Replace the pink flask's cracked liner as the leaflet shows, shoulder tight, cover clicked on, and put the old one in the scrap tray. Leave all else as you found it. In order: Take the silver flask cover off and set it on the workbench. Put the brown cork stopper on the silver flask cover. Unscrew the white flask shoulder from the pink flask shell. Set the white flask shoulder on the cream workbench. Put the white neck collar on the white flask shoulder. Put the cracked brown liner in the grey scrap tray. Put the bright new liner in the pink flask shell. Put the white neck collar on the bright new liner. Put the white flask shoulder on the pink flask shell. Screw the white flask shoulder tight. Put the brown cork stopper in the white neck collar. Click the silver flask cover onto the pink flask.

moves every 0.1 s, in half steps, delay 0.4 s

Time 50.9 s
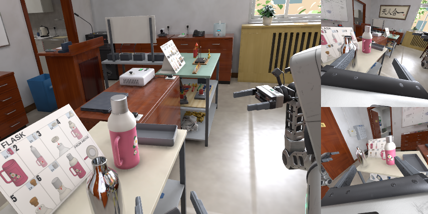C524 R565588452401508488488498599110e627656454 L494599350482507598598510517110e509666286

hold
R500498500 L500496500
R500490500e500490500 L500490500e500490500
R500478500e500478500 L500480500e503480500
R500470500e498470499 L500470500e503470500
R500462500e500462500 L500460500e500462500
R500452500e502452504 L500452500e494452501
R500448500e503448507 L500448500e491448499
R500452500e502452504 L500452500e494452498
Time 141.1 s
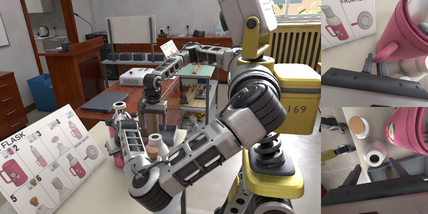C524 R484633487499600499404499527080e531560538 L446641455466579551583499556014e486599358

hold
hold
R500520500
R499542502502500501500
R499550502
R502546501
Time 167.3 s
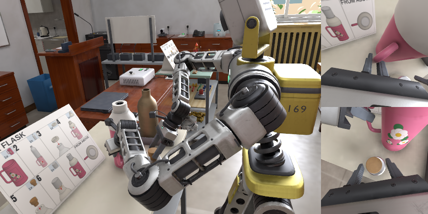C524 R481644459444582488480500598063e523568530 L445640456466579552583500556014e486598358

R500500500500500500490
R500500500500500500490
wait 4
R499472502500502500500
R499442504
R495418511500506500500e508442513
R490404517500508500500e513430512
R486398522500510500500e521428515
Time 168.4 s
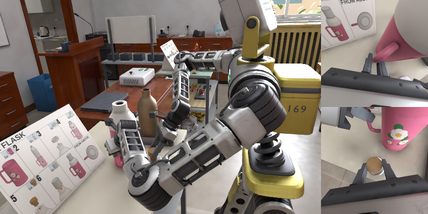C524 R481643459444582488480500598042e523567530 L445640456466579552583499556014e486598358

R485396524500510500500e527430514
R482396524500508500500e531434512
R480396528502510501500e530440510
R476398530502510501500e531448508
R472402532500508500500e531454505
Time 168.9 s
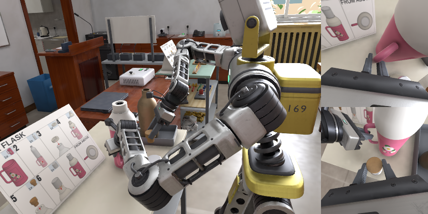C524 R478618463443582492487501599042e528549534 L445640456466579552583499556014e486599358

R463412537500510500500
R456426540500510500500
R460456535
R467482528500504500500
R478496516
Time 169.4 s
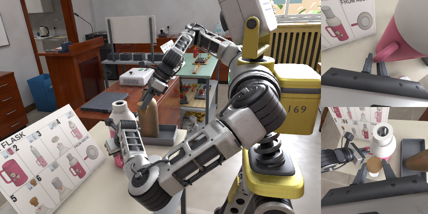C524 R471590471442581497496501600042e536535537 L445640456466579552583499556014e486598358

R490500507
R496500502
R499500502
hold
hold
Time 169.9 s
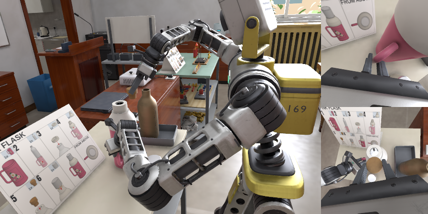C524 R463582479442582500500501600042e537534537 L445640456466579552583499556014e486598358

hold
R476502500
R451504499
R441508499
R446512500502502501500e469504478
R466522500e479504485
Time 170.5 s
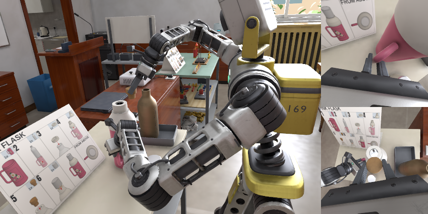C524 R460582479442582500500501600042e536535536 L445640456466579551583500556014e486598358

R487530501
R497532500
R500532500
R500524500
R502514501
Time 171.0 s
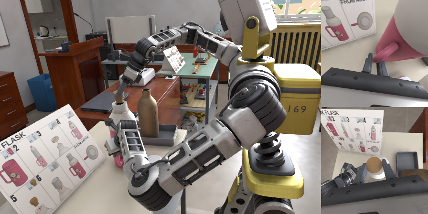C524 R449587479442582501501500600042e529537532 L445640456466579552583499556014e486598358

R502508501
hold
hold
R500500500500500500500
hold
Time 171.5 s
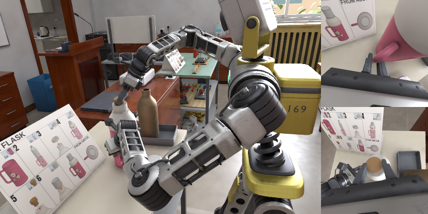C524 R449592479442581501501500600042e528539532 L445640456466578552583499556014e486598358

hold
hold
R500500500500500500522
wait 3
R506494499
R519478501501500498500
R536474499498496499500
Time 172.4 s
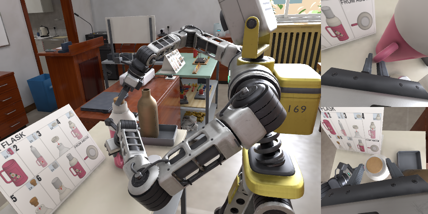C524 R449592479442581500501500600064e528539532 L445640456466579552583499556014e486598358

R552496493490486500500
R563524489483478503503
R569550483480476503500
R569564481483476503506e550542536
R566570481487478501500
R564572480490482500507
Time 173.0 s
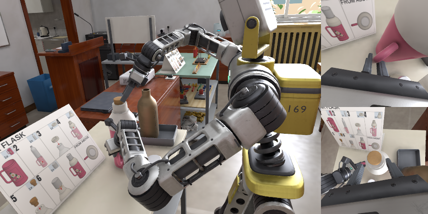C524 R458590478442581493494505600065e537541539 L445640456466579552583499556014e486598358

R561574480494488501500
R557578480497492500507
R552580476500494500500e499542502
R546582474506498499500
R539586474510502500500
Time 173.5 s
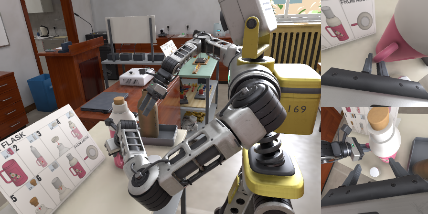C524 R477608473444578471474517595080e548553547 L445640456466579552583499556014e486598358

R528586471513506499500
R515582469516510499500e437564457
R502572474517512500500e436556451
R491552481514510501500e451540459
R490530490510506500500
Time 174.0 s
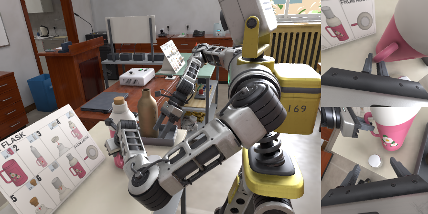C524 R489631466445579474473512595087e542569544 L445640456466579552583499556014e486598358

R494514495
R498506499
hold
R500500500
hold
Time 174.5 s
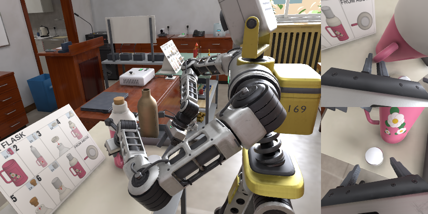C524 R489646461443582488480500598087e531578534 L445640456466579552583499556014e486598358

hold
R488516499
R475534497
R468544494501500498500
R466548493
R470544493e484516478
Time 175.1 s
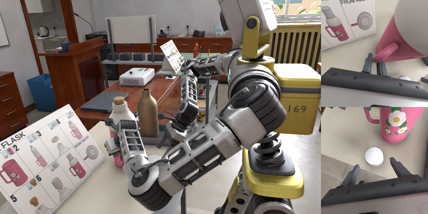C524 R488648461443582488480500598087e530579534 L445640456466579552583499556014e486598358

R476536495
R480526498
R485520497
R492512497
hold
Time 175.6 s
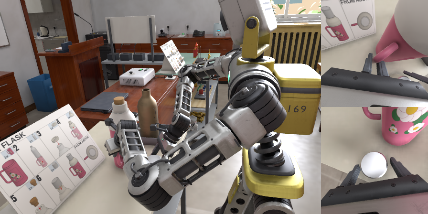C524 R479660459444582489480500598087e527584528 L445640456466579552583499556014e486598358

hold
R500498500500500500460
R499498502500500500460
R499500502500500500460
R502500501500500500490
R503500500500500500490
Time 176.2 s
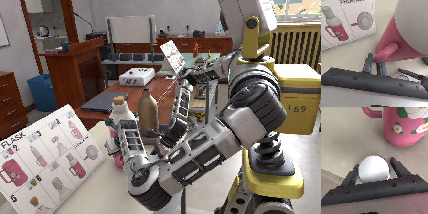C524 R477663459444582489480500598087e526586527 L445640456466579552583499556014e486598358

R500500500500500500490
hold
hold
hold
hold
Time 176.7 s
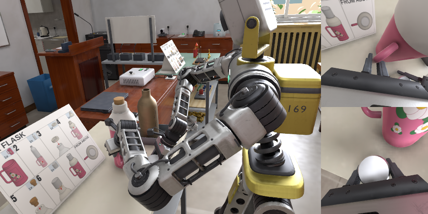C524 R477662459444582489480500598066e526586527 L445640456466579552583499556014e486598358

hold
R502472501500502500500
R500442503
R499418512500504500500e499450522
R499402519500508500500e500436524
R498396520500508500500e504436522
R496394522500508500500e509438521
R491394526503508500500e510436520
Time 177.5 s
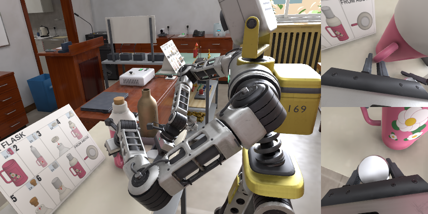C524 R477651460444582490482500598066e526580530 L445640456466579552583499556014e486598358

R490394527501508498500e514436518
R487396528500508500500e519436519 Le498498499
R485396531500508500500e523438516
R482396531500508500500e522444511
R478398531500508500500e520448507
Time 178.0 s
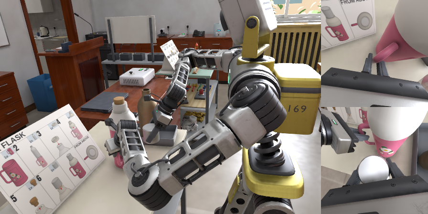C524 R476622466443582494490500599066e529562536 L445640456466579552583499556014e486598358

R476402532500508500500e518454503
R475410531500508500500e516458502
R480432525e512470501
R487456518502504501500e506484499
R493476510
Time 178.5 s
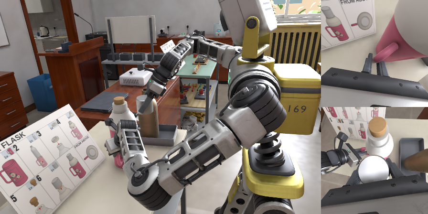C524 R470593475443582498497500600066e535547539 L445640456466579552583499556014e485598358

R495488504
hold
R500498500
hold
hold
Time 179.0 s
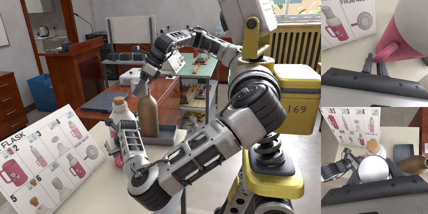C524 R467582479442582501501500600066e536542539 L445640456466579552583499556014e485598358

hold
R477500501
R453502500
R430502501
R420502501499500502500
R432508502499500512500
R452514502501500523500
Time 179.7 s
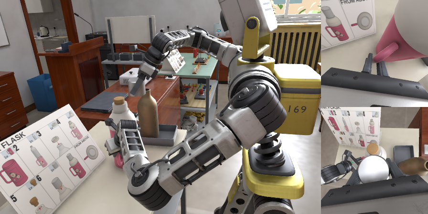C524 R462582479443582501501499600066e534542538 L445640456466579552583499556014e485598358

R480518500500500527500
R500518500499500529500e517518517
R506516499500500524500
R506512499501500516500
R503514500500500507500
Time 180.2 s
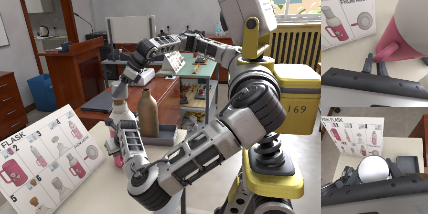C524 R447585479433574501501500600066e529547535 L445640456466579552583499556014e485598358

R500516500
R496512499
R488504499500500497500
R487504501501500486500
R490504503500500476500
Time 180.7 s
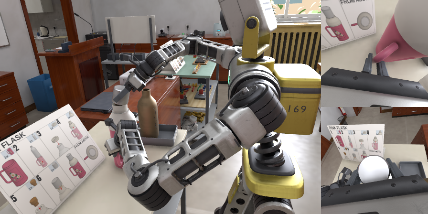C524 R447589479423564500501500600066e531550537 L445640456466579552583499556014e485598358

R494506501500500476500
R496506499499500477500
R496508499499500482500
R497508500499500487500
R502510501500500493500
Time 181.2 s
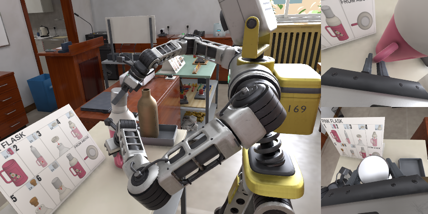C524 R445591479434575500501500600066e527548534 L445640456466579551583499556014e485598359

R504510501
hold
R500502500
hold
hold
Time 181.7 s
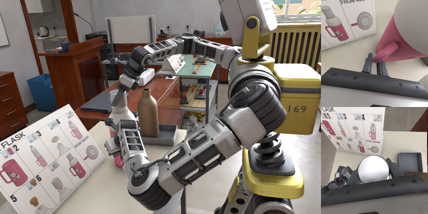C524 R445593479443582500500500600066e525548532 L445640456466579552583500556014e485598358

R502512501
R502524501
R500524500
R500520500
R501518498e498502499
R503520500e500500500
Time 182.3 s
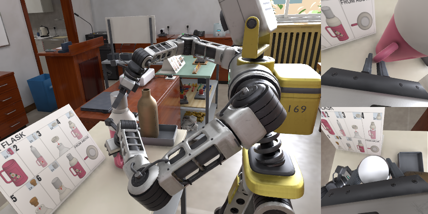C524 R446596479443582500501500600066e525550532 L445640456466579552583500556014e486598358

R500526500
R502532501
R502532501
R500530503
R500522503
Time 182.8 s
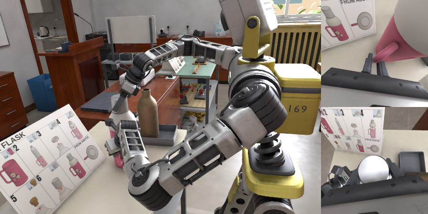C524 R446598479442581500500500600066e525550532 L445641456466578552583499556014e486598358

R500512503
R500504503
R500498503
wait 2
R501498498
hold
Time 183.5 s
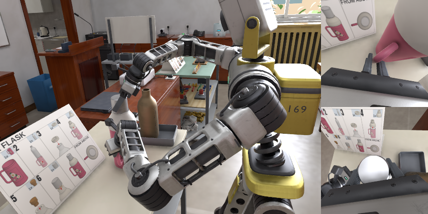C524 R446598479442581500500500600066e525550532 L445640456466579552583500556014e485598358

R503498500501500498522 L501500498500500500519
hold
hold
R500500500
R500496500 L501498498
R513480499 L507482487
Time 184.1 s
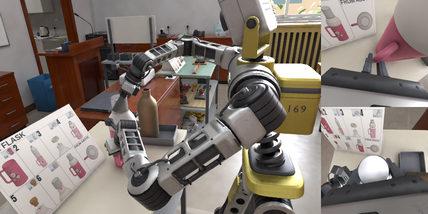C524 R446598479442582500501500600083e525550532 L445640456466579552583499556028e485598358

R529460501 L515462476500500500506
R544438507 L521442468
R552428520 L524428463500500500510
R545436543 L524418463502500501500
R535450560 L523416465502500501512
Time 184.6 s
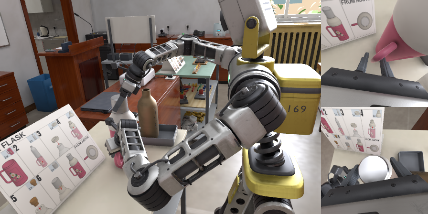C524 R448595479443582500501500600088e527548534 L446637454466579551583500556039e485597355

R524470559 L518416471502500501500
R511484545e536496519 L516422475502500501505
R504494525 L511438481502502501500
L509458487
L505478494
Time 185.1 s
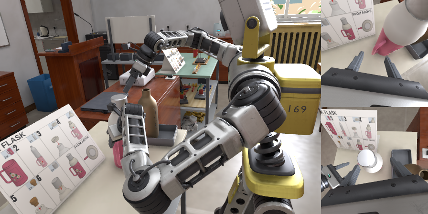C524 R459579489442582500501500600088e540544542 L453616444465578552583500556060e484589345

hold
hold
hold
hold
hold
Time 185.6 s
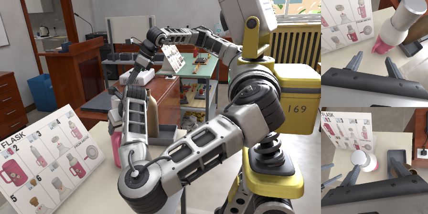C524 R460577494443582500500500600088e543543543 L455604440465577553584500555065e483584343

hold
hold
hold
hold
hold
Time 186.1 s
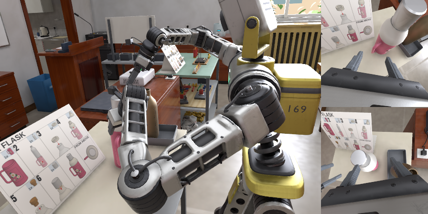C524 R460577494443582500501500600088e543543543 L455604440465577553584500555065e483584343

hold
hold
hold
hold
hold
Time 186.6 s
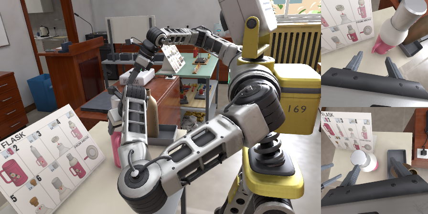C524 R460577494443582500501500600088e543543543 L455604440465577553584500555065e483584343

done
